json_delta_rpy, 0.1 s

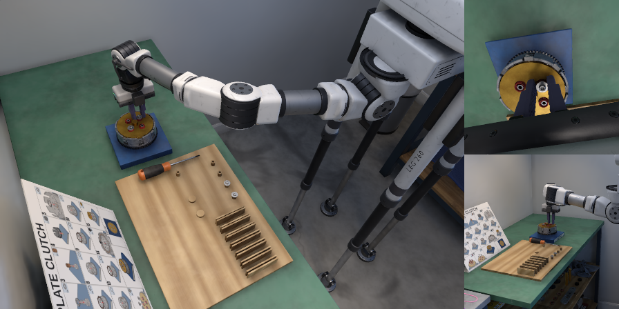R 748 -410 105, 0 0 -100, -100 -4 0, 19. Base. Camera 932 410 933, -35 -52 -78, -87 49 7

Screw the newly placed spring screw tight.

{"arm": {"position": {"x": -1.0, "y": 0.0, "z": 0.0}, "rotation": {"roll": 0.0, "pitch": 0.0, "yaw": -11.5}, "grip": 0.00}}
